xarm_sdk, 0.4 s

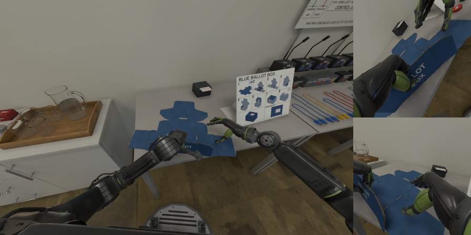R 473 -161 91, 10 64 -77, 88 31 37, 80, tips 15 -1 124, 21 94 128, 4 94 126, -12 95 122, -28 95 107. L 404 1 54, 11 -1 -99, -95 28 -11, 0, tips 16 -35 122, 21 -47 125, 5 -44 124, -12 -47 122, -27 -49 109. Base. Head 3 46. Camera 100 4 573, 69 4 -72, 6 -100 0
right.set_servo_cartesian([472.6, -161.5, 90.6, 154.4, -31.8, 123.8])
right.set_gripper_position(704)
right.move_thumb(14.9, -0.6, 124.4)
right.move_index(21.0, 93.5, 127.6)
right.move_middle(3.7, 94.3, 125.6)
right.move_ring(-12.3, 94.6, 121.8)
right.move_little(-27.8, 95.3, 106.9)
left.set_servo_cartesian([404.2, 0.7, 54.2, -173.7, 1.0, -106.1])
left.set_gripper_position(0)
left.move_thumb(16.0, -34.5, 122.4)
left.move_index(21.0, -47.3, 124.7)
left.move_middle(4.6, -44.0, 123.6)
left.move_ring(-12.4, -46.7, 121.9)
left.move_little(-27.3, -48.8, 109.4)
base.move(0.0, 0.0, 0.0)
head.move(3.5, 46.1)

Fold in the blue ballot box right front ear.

right.set_servo_cartesian([460.7, -190.6, 105.6, 156.8, -42.8, 109.7])
right.set_gripper_position(703)
right.move_thumb(15.0, -0.4, 124.5)
right.move_index(21.5, 97.5, 125.2)
right.move_ring(-12.6, 95.3, 121.7)
right.move_little(-27.9, 95.3, 107.2)
left.set_servo_cartesian([403.3, 0.1, 45.6, -173.9, 1.1, -106.3])
left.move_thumb(19.9, -70.4, 104.4)
left.move_index(17.7, -24.0, 112.5)
left.move_middle(5.1, -35.8, 118.9)
left.move_ring(-12.4, -46.6, 121.9)
left.move_little(-27.2, -48.8, 109.4)
base.move(0.1, -0.2, 0.0)
